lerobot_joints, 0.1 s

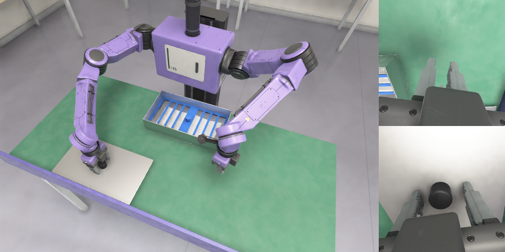R joints 99 16 60 54 -40 -89 -36, 643 -149 27, 0 0 -100, 100 7 0, 65. L joints 153 44 21 101 -27 -84 129, 497 333 160, 0 0 -100, 99 -16 0, 22. Torso joints 706. Base. Camera 891 383 923, -54 -25 -81, -43 90 1
{"right_j1.pos": 99.4, "right_j2.pos": 15.8, "right_j3.pos": 60.5, "right_j4.pos": 53.9, "right_j5.pos": -40.1, "right_j6.pos": -88.7, "right_j7.pos": -35.6, "right_grip.pos": 69, "left_j1.pos": 152.9, "left_j2.pos": 44.2, "left_j3.pos": 20.6, "left_j4.pos": 101.0, "left_j5.pos": -27.3, "left_j6.pos": -84.2, "left_j7.pos": 128.8, "left_grip.pos": 23, "t1.pos": 706.4, "forward.pos": 0.0, "left.pos": 0.0, "turn_left.pos": 0.0}

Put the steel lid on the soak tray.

{"right_j1.pos": 99.3, "right_j2.pos": 15.7, "right_j3.pos": 60.5, "right_j4.pos": 53.8, "right_j5.pos": -40.1, "right_j6.pos": -88.7, "right_j7.pos": -35.7, "right_grip.pos": 26, "left_j1.pos": 152.9, "left_j2.pos": 44.2, "left_j3.pos": 20.6, "left_j4.pos": 101.0, "left_j5.pos": -27.3, "left_j6.pos": -84.2, "left_j7.pos": 128.8, "left_grip.pos": 23, "t1.pos": 706.4, "forward.pos": 0.0, "left.pos": 0.0, "turn_left.pos": 0.0}
